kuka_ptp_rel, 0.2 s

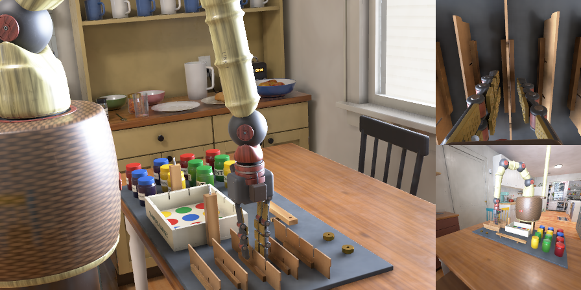R joints 21 41 40 91 1 9 56, 480 -169 63, -1 1 -100, -98 -20 0, 26. Torso joints 403. Camera 224 -1235 608, 17 95 -26, 98 -20 -7

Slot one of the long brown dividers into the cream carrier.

PTP_REL {A1 0.02, A2 0.38, A3 0.09, A4 -0.32, A5 0.11, A6 -0.16, A7 -0.13}
